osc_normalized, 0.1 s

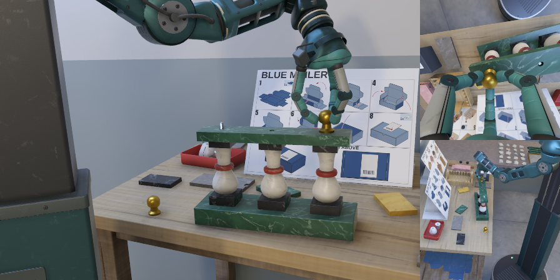R 97 -549 230, -3 -5 -100, 98 20 -4, 28, tips 0 -23 151, 19 11 151, -19 11 151. Base. Camera -714 -151 428, 95 -20 -25, -22 -97 -6

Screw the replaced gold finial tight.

[0.005, -0.002, -0.001, 0.003, 0.001, 0.361, 0.64, 0.000, 0.000, 0.000, 0.000, 0.000, 0.000, 0.000, 0.000, 0.000, 0.000, 0.000, 0.000]
